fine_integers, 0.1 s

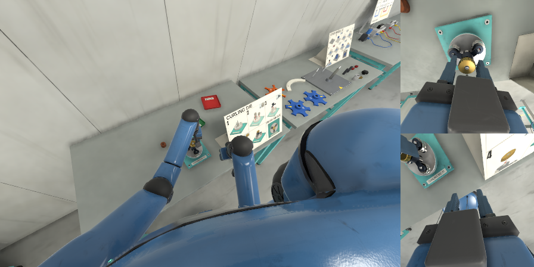R 340 -270 159, 29 -6 -96, -20 -98 0, 44. L 500 -152 106, 0 0 -100, -22 -98 0, 48. Base. Camera 96 -28 820, 52 -22 -83, -39 -92 0
34021,-26979,15900,30598,-3010,4631,4380,50046,-15164,10629,31209,-3399,10,4816,0,0,0

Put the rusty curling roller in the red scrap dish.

34020,-26978,15901,30598,-3011,4630,4380,49972,-15130,10585,31095,4448,-51,4816,9,-8,-3
